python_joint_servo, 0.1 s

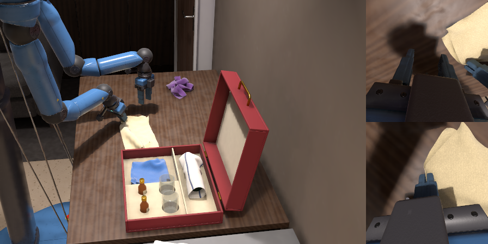R joints -54 7 77 -4 -53 8, 391 191 22, 36 39 -85, 74 -67 0, 2. L joints 7 12 87 1 -100 -49, 500 267 73, -2 -2 -100, -67 -74 3, 47. Torso joints 771. Base. Camera 359 -1693 1172, 14 84 -53, 99 -16 1
right.servo_j([-0.944, 0.127, 1.344, -0.078, -0.922, 0.144])
right.gripper.move(0.002)
left.servo_j([0.130, 0.203, 1.514, 0.017, -1.744, -0.857])
left.gripper.move(0.047)
torso.move(0.771)
base.move(0.000, 0.000, 0.000)

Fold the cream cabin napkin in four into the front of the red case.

right.servo_j([-0.944, 0.127, 1.343, -0.077, -0.921, 0.143])
right.gripper.move(0.005)
left.servo_j([0.061, 0.197, 1.496, 0.022, -1.717, -0.788])
